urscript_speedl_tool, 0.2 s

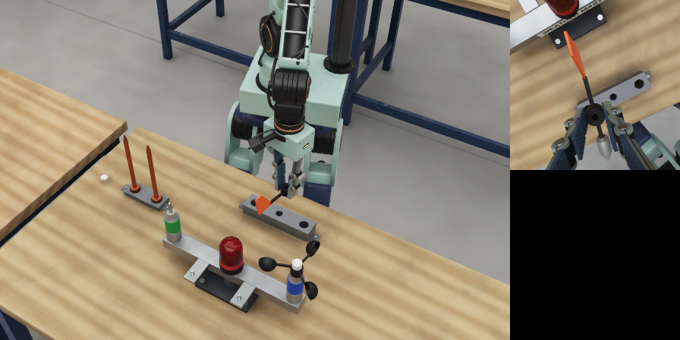R 73 989 942, 1 100 0, -73 1 69, 25. Base. Camera 1173, 0 71 71, 100 0 0

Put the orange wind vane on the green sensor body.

speedl(in_tool([0.146, 0.160, -0.090, 0.01, 0.02, 0.59]), a=5)
rq_move(222)
set_base([0.000, 0.000, 0.00])
